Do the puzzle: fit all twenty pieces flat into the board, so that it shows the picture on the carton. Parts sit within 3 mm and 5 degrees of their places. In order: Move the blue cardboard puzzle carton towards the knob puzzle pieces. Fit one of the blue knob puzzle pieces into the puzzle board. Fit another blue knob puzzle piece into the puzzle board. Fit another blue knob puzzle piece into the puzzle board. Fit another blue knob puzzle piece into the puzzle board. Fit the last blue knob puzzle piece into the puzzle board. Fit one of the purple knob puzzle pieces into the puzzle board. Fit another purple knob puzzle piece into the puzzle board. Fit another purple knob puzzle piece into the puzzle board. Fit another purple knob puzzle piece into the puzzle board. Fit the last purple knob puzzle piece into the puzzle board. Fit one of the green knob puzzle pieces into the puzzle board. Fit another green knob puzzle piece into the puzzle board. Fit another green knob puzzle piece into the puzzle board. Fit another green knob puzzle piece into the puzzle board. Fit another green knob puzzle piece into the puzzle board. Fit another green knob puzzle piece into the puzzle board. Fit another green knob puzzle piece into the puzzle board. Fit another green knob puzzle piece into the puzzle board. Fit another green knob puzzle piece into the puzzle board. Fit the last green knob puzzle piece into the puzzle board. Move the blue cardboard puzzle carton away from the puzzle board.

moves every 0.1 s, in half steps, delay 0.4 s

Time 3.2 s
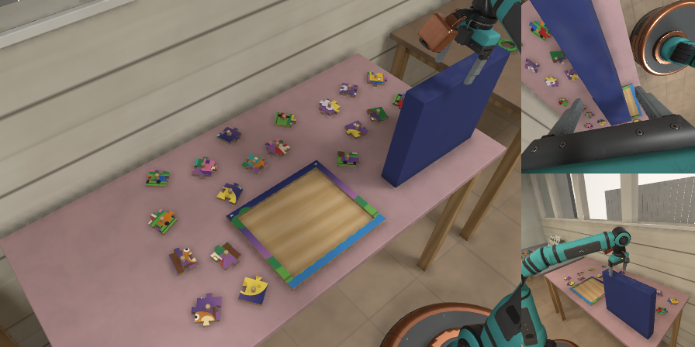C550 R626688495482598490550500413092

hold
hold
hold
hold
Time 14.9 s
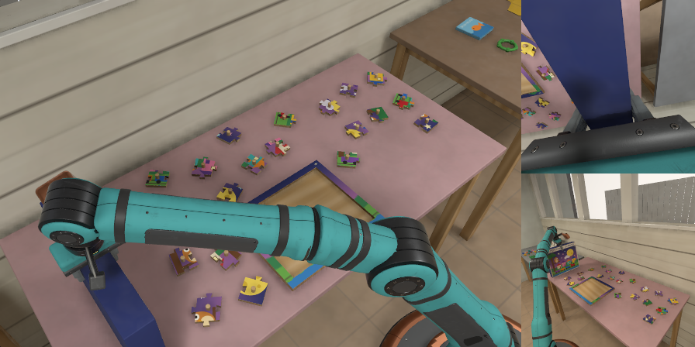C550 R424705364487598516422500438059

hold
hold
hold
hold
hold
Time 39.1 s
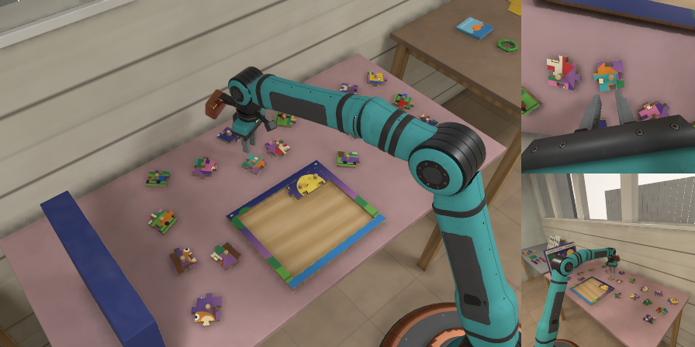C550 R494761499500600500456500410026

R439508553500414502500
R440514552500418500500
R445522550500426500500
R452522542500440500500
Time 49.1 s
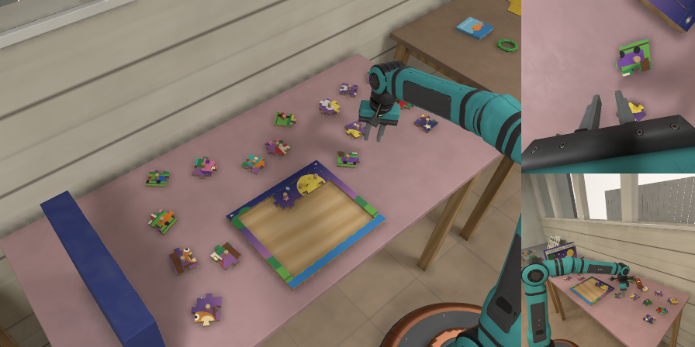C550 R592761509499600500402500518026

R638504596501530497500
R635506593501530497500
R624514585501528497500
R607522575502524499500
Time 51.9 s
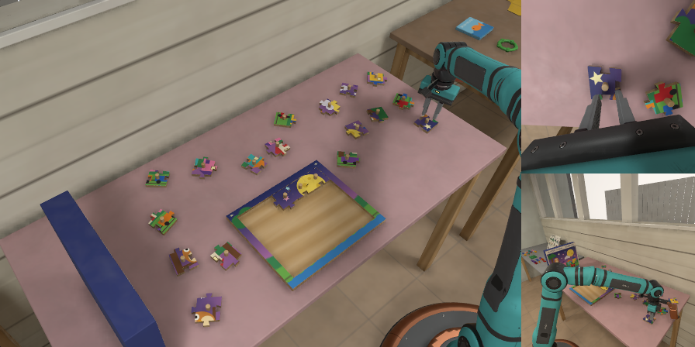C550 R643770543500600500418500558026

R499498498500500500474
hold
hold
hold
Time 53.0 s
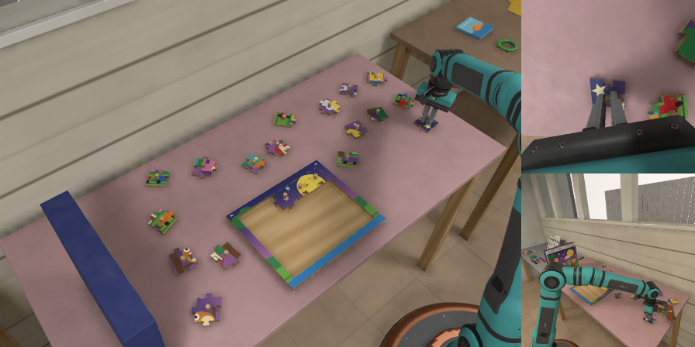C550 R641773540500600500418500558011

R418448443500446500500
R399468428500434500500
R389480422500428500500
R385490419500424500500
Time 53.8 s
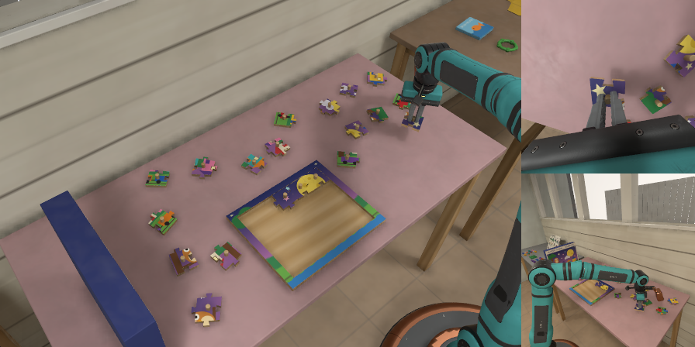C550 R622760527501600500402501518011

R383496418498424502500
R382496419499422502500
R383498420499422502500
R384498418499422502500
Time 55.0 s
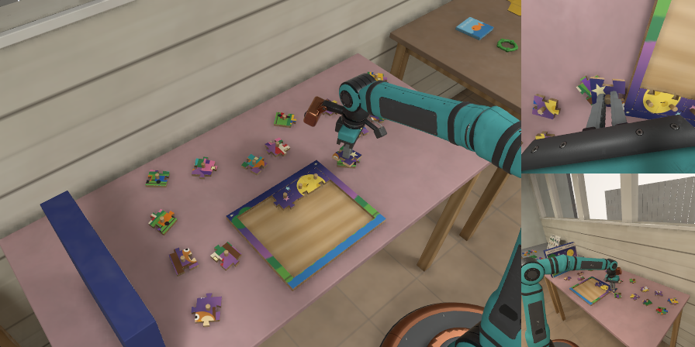C550 R565760488501600500459501409011

R382498419500424502500
R382498420500422502500
R383500421500422502500
R384502420497422501500
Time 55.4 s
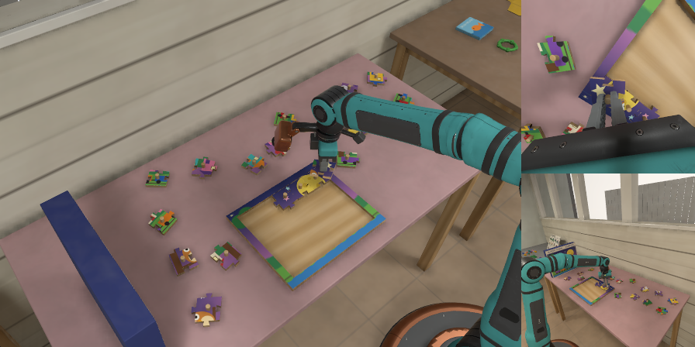C550 R546759475501600500502500400011

R390508423497426501500
R403522432497436501500
R423536446499448502500
R450542463499466501500
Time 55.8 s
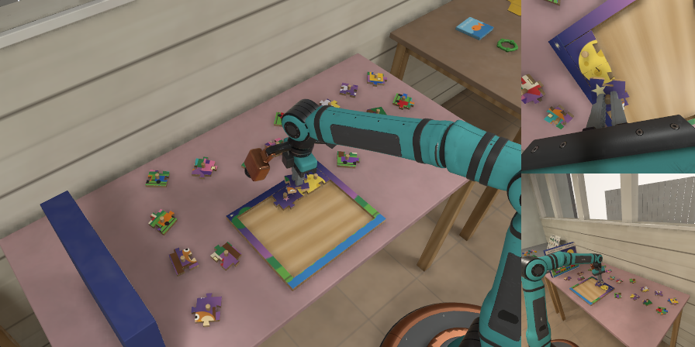C550 R527759462500600501545501411011

R473540481
R491526492500492500500
hold
R502502499
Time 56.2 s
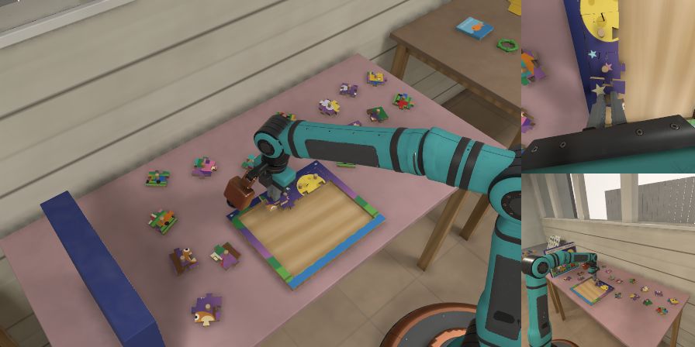C550 R511764452500600500574500432011

hold
hold
hold
hold
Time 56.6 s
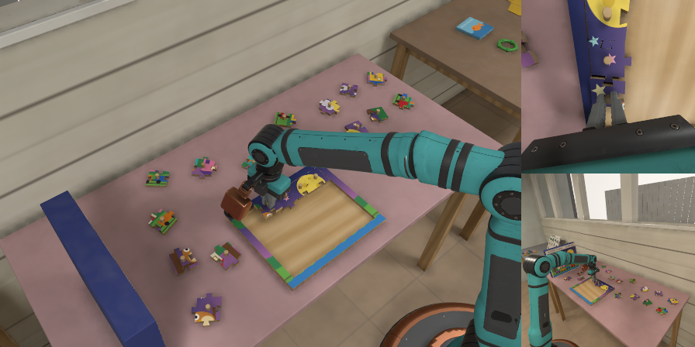C550 R509768450501600500577500436011

hold
R504496502
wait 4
R504498499
hold
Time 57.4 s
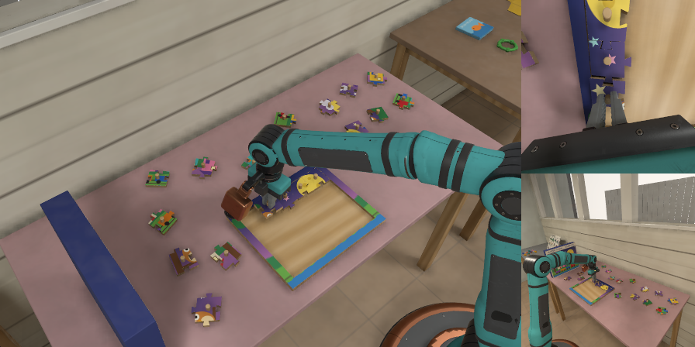C550 R509768450500600500577500436011

R504502499
R502504499
R502510499
R502510499
R503512500
R503512500
R503510500
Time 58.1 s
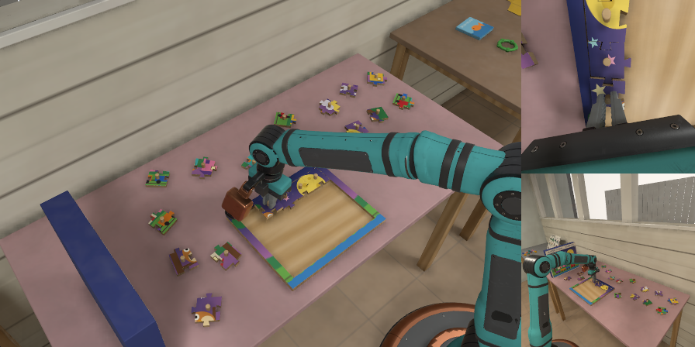C550 R509769450500600500577500436011

hold
R502496499
hold
hold
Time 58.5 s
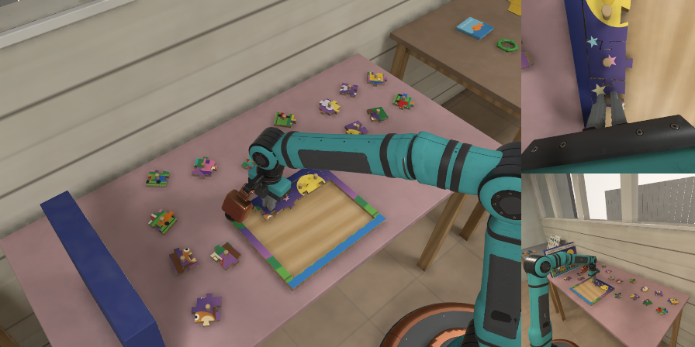C550 R509771450500600500577500436011

hold
hold
hold
R503498500500500500515
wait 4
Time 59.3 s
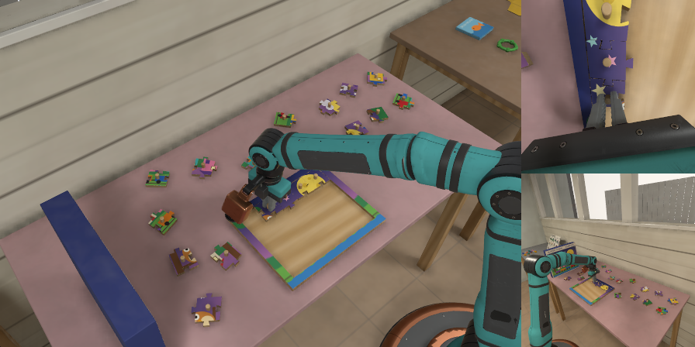C550 R509772450501600500577500436013

R503488500
R504476502501502502500
R512458511501506502500
R525446524500514500500
R545446551500526500500
R564458577498538501500
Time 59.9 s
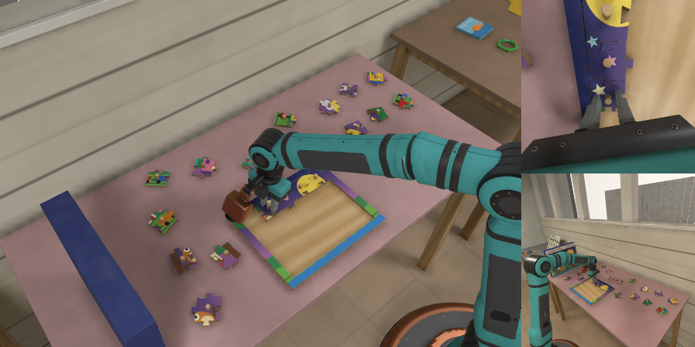C550 R509771450501600500577500436026

R582472599500548500500
R591484611500554500500
R597490615500558500500
R599494617500560500500
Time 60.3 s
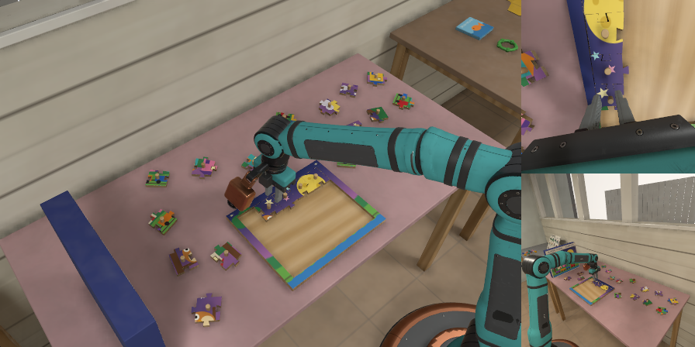C550 R513763455500600500571500430026

R599496620503560499500
R601498620503560499500
R599498619503558499500
R600498620501558498500
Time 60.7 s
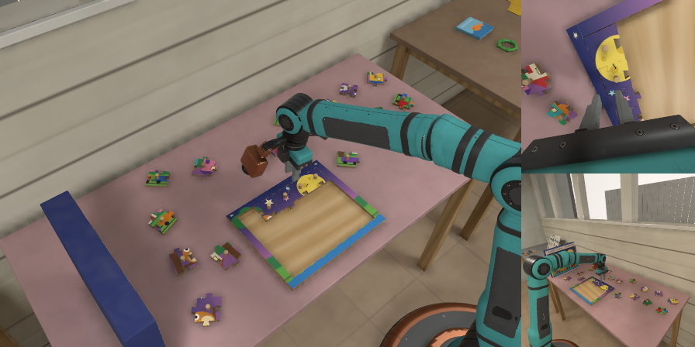C550 R528761473500600499546499411026

R598498620500558498500
R599498620502560498500
R598498620502560500500
R598498619502558500500
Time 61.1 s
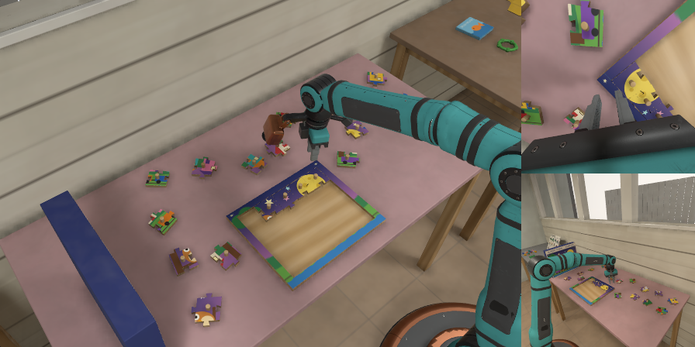C550 R544761493500600500514500401026

R600498620502558500500
R600498620501558498500
R599500619501560497500
R597500619502558499500
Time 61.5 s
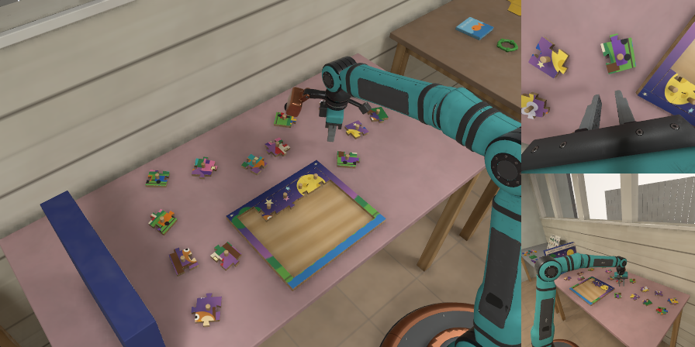C550 R559761513500600499480499402026

R597502618502558499500
R598506618502558499500
R590512610502554499500
R579522598501548499500
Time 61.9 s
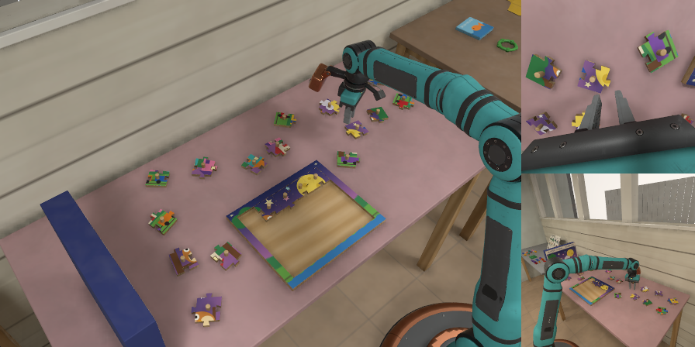C550 R575761532500600499449499414026

R559526574501536499500
R539526550501526498500
R521520525
hold
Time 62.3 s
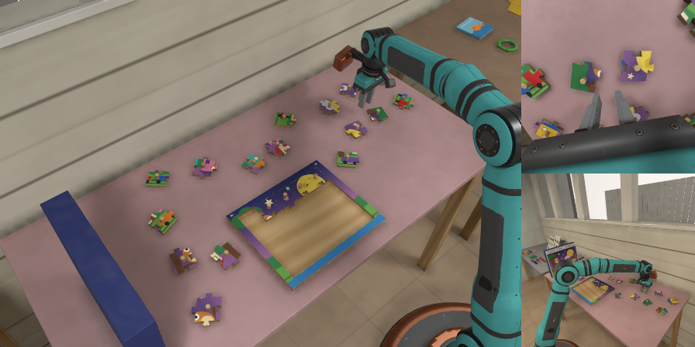C550 R591762551499600499424499435026

R503502502
hold
hold
hold
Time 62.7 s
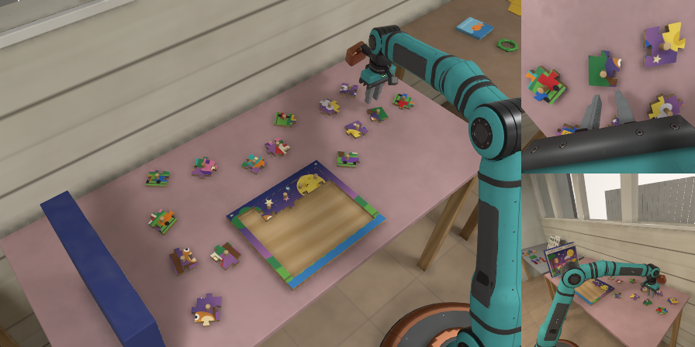C550 R598767560500600500416500446026

hold
hold
R498498496
R496498495
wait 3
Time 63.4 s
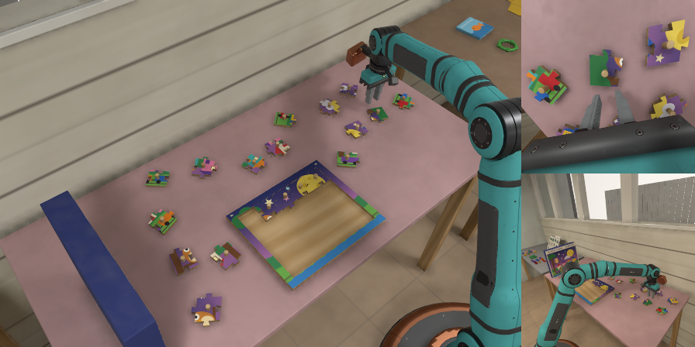C550 R598767560500600500416500446026

hold
R504498490
R508504479
R519514462
R526524452
R525528457
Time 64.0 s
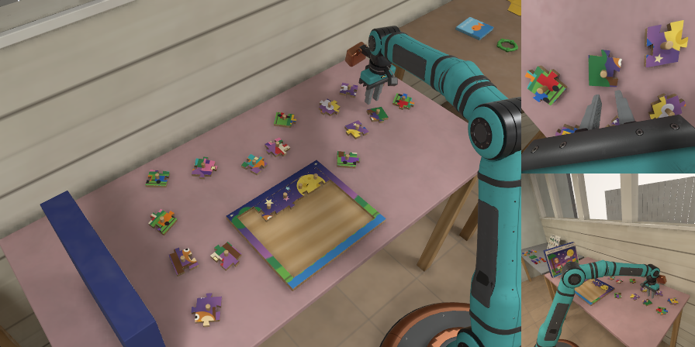C550 R597767560500600500416500446026

R519526467
R509518482
hold
hold
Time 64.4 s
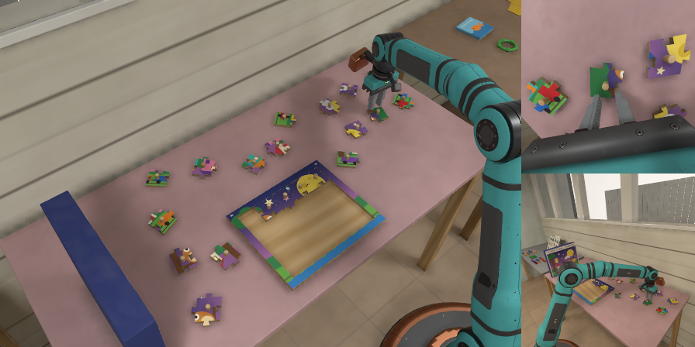C550 R601770554500600500416500446026

R499496497500500500474
hold
hold
hold
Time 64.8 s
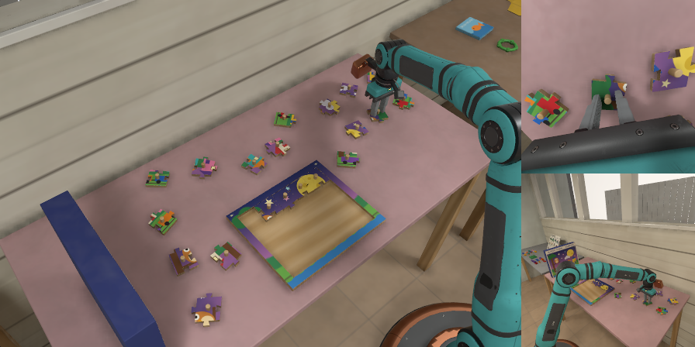C550 R602773551500600500416500446026

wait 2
R499484497
R497470493
R486448484500494500500
R473434468500486500500
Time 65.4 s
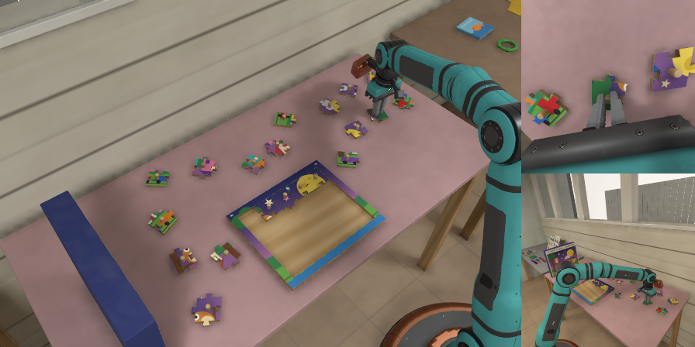C550 R602773551500600500416500446010

R449436446500472500500
R427448422500460500500
R406466401500452500500
R396482390500446500500
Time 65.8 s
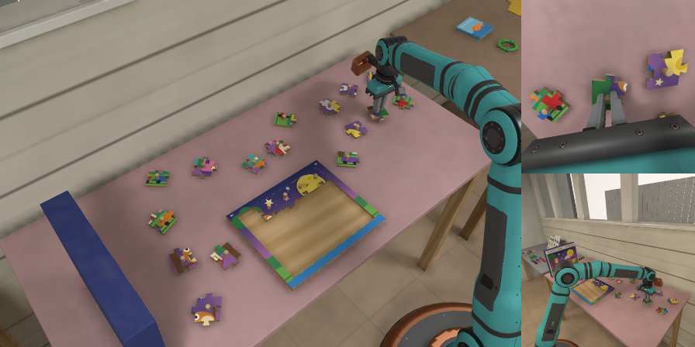C550 R601768550500600500416500445010

R392490385500444500500
R391494383499442501500
R390496383498442501500
R391496382498442501500
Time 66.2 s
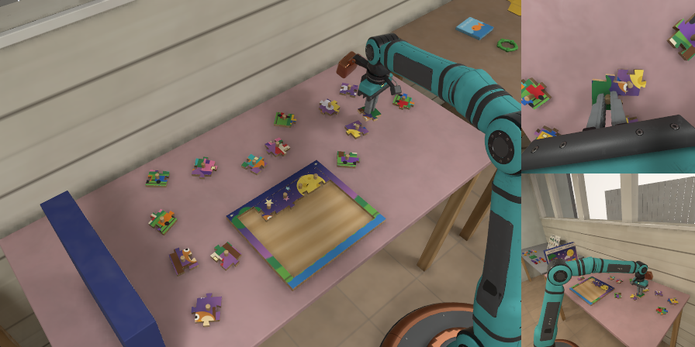C550 R589761538500600500431500428010

R390496383498442501500
R391496383499440503500
R390496384499440503500
R389498384498442502500
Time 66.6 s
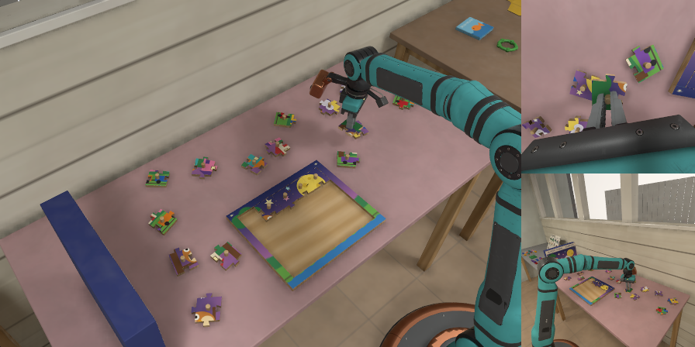C550 R572760519501600500458501409010

R389498384500442500500
R390498382500442500500
R391498383498442500500
R391496383498442502500
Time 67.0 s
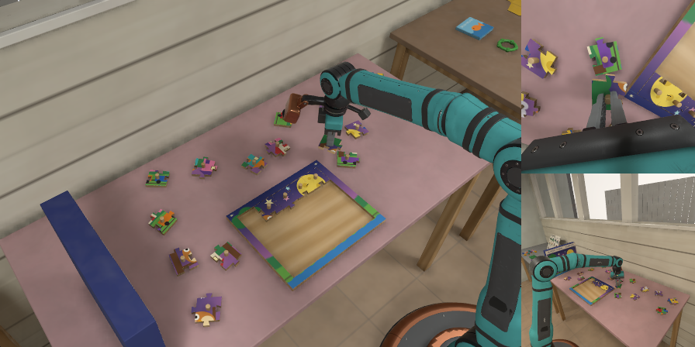C550 R553760500500600500491500400010

R391496384498442502500
R390496383499442502500
R390498383499442502500
R391498386499442502500
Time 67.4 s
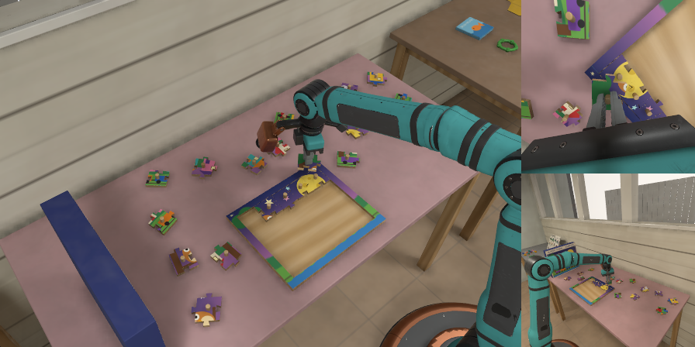C550 R535760481501600501524500403010

R393502386497442501500
R396508390497444500500
R411524404497452500500
R429536424499462501500
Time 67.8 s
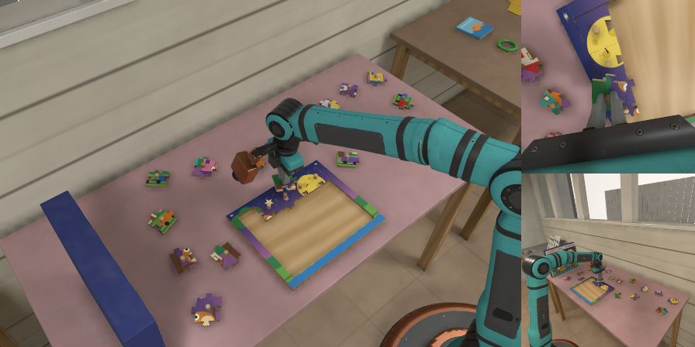C550 R517760462501600501554500416010

R455542452498476501500
R477540475498486501500
R493526490
hold
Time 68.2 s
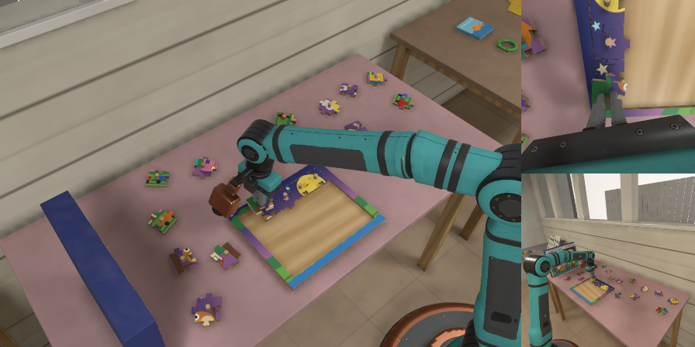C550 R501762445501600500577500436010

hold
R502498499
hold
hold
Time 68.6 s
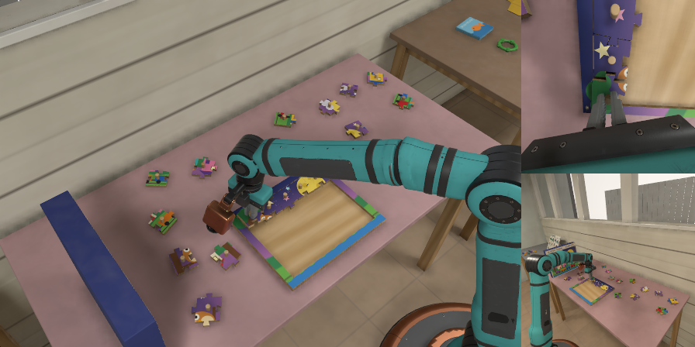C550 R496768441500600500582500443010

hold
hold
R506498501
hold
hold
R503496500
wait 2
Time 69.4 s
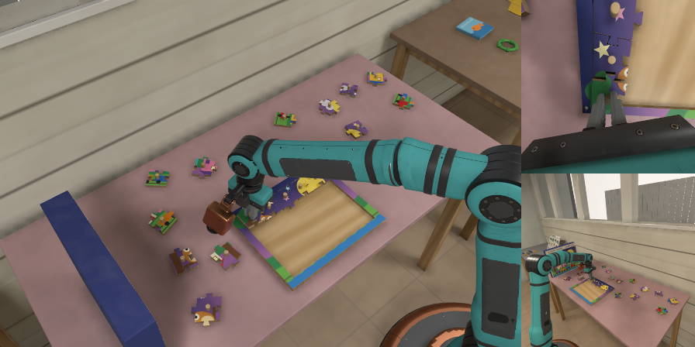C550 R497769441500600500582500443010

hold
R502498499
R502500499
R502504499
R502508499
R502510499
R502512499
R502512499
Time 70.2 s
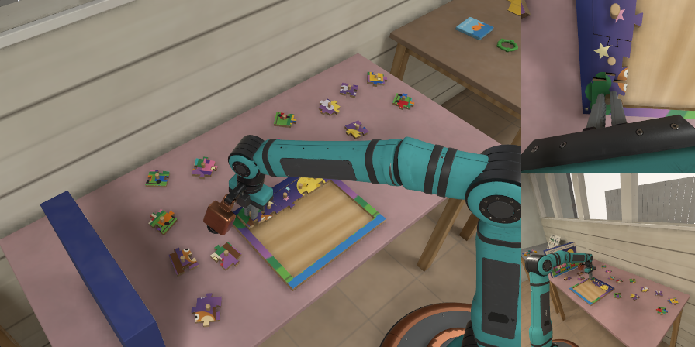C550 R497769441500600500582500443010

R503510500
hold
R502496499
hold
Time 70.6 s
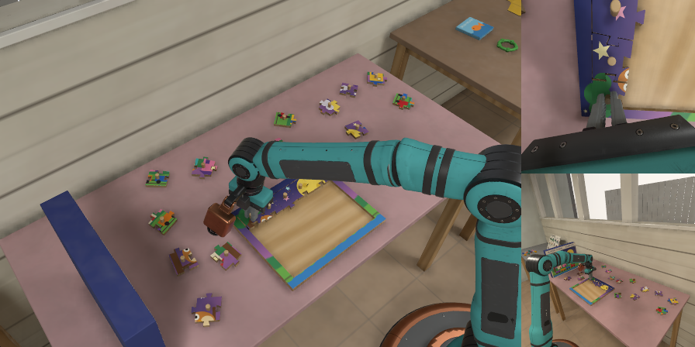C550 R497771441500600500582499443010

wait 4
R503498500500500500516
hold
hold
R503496500501500502500
hold
